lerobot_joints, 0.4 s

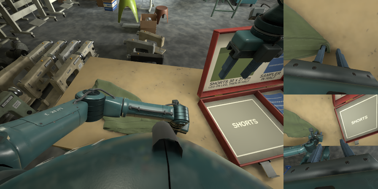R joints 99 53 -85 110 100 -99 48, 425 -224 371, 1 1 -100, 18 -98 -1, 59. L joints 54 -2 -96 76 45 -75 76, 379 -100 28, 18 -4 -98, -19 -98 1, 35. Torso joints 494. Base. Head 8 52. Camera 104 10 635, 61 9 -79, 14 -99 0
{"right_j1.pos": 99.5, "right_j2.pos": 53.1, "right_j3.pos": -84.9, "right_j4.pos": 109.8, "right_j5.pos": 99.6, "right_j6.pos": -99.2, "right_j7.pos": 47.6, "right_grip.pos": 54, "left_j1.pos": 53.6, "left_j2.pos": -2.2, "left_j3.pos": -96.2, "left_j4.pos": 76.5, "left_j5.pos": 44.8, "left_j6.pos": -75.1, "left_j7.pos": 76.0, "left_grip.pos": 32, "t1.pos": 494.1, "forward.pos": 0.0, "left.pos": 0.0, "turn_left.pos": 0.0, "pan.pos": 8.0, "tilt.pos": 51.9}

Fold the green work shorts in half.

{"right_j1.pos": 99.5, "right_j2.pos": 53.1, "right_j3.pos": -84.9, "right_j4.pos": 109.9, "right_j5.pos": 99.6, "right_j6.pos": -99.2, "right_j7.pos": 47.6, "right_grip.pos": 54, "left_j1.pos": 55.5, "left_j2.pos": -2.1, "left_j3.pos": -96.4, "left_j4.pos": 78.6, "left_j5.pos": 46.4, "left_j6.pos": -76.5, "left_j7.pos": 77.2, "left_grip.pos": 32, "t1.pos": 494.4, "forward.pos": 0.0, "left.pos": -0.2, "turn_left.pos": 0.0, "pan.pos": 8.0, "tilt.pos": 51.8}
